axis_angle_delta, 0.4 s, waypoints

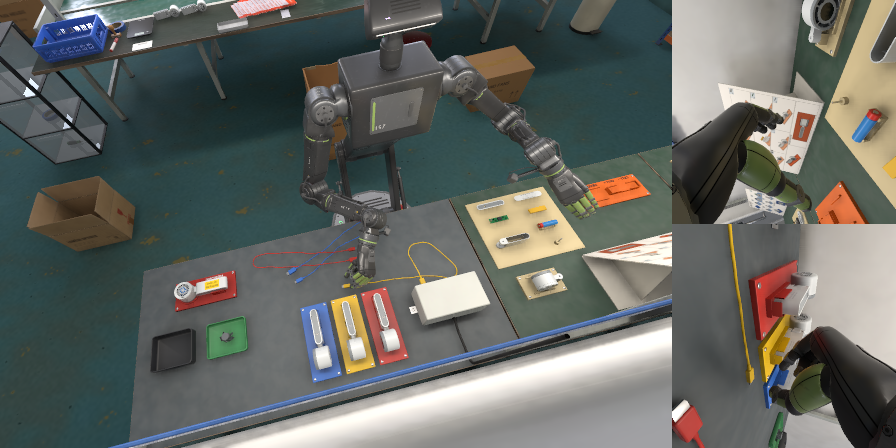R 489 -256 55, 16 -76 -63, 98 21 1, 13, tips 15 27 124, 15 66 126, 6 44 74, -10 40 66, -21 39 60. L 451 494 163, 6 73 -68, -100 9 1, 96, tips 15 12 123, 21 -106 124, 4 -106 125, -13 -107 122, -28 -104 102. Base. Camera 821 -311 1043, -49 5 -87, 23 97 -7

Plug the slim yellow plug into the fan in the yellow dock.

right position: -0.3 -0.2 -4.4; rotation: 0.05 0.05 1.00 3.3; gripper: 1.3; thumb: 0.0 -0.1 0.0; index: 0.0 0.0 0.0; middle: -0.1 0.0 0.0; ring: 0.0 0.0 0.0; little: 0.0 0.0 0.0
left position: 0.0 0.0 0.0
